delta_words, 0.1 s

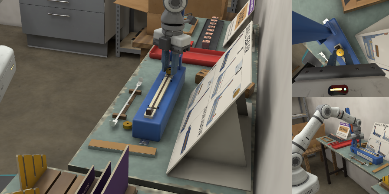R 93 508 1135, -1 100 0, 75 1 -66, 24. Base. Camera 592, 2 47 88, 100 -4 0

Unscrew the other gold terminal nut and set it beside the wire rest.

R right 2 near 2 ccw 27 close 24 B500500500
